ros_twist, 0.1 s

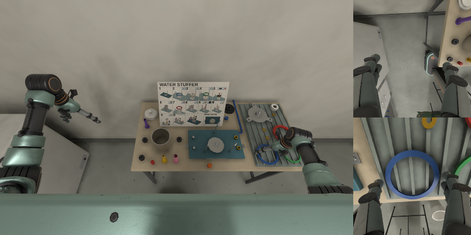R 397 -543 838, 0 0 -100, -3 -100 0, 126, tips 0 -72 147, 12 71 148, -12 71 148. L 484 454 1067, 0 0 -100, -9 -100 0, 126, tips 0 75 145, 12 -74 147, -12 -74 147. Base. Head 0 57. Camera 123 0 1654, 54 0 -84, 0 -100 0

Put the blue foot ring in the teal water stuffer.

right_twist: {linear: {x: 0.003, y: 0.021, z: -0.015}, angular: {x: 0.00, y: 0.00, z: 0.00}}
right_gripper: {position: 0.105}
right_thumb: {thumb_x: 0.000, thumb_y: 0.085, thumb_z: 0.018}
right_index: {index_x: 0.000, index_y: -0.066, index_z: 0.016}
right_middle: {middle_x: 0.000, middle_y: -0.066, middle_z: 0.016}
left_twist: {linear: {x: 0.000, y: 0.000, z: 0.000}, angular: {x: 0.00, y: 0.00, z: 0.00}}
left_gripper: {position: 0.126}
left_thumb: {thumb_x: 0.000, thumb_y: 0.000, thumb_z: 0.000}
left_index: {index_x: 0.000, index_y: 0.000, index_z: 0.000}
left_middle: {middle_x: 0.000, middle_y: 0.000, middle_z: 0.000}
cmd_vel: {linear: {x: 0.000, y: 0.000}, angular: {z: 0.00}}
head: {pan: 0.00, tilt: 0.00}
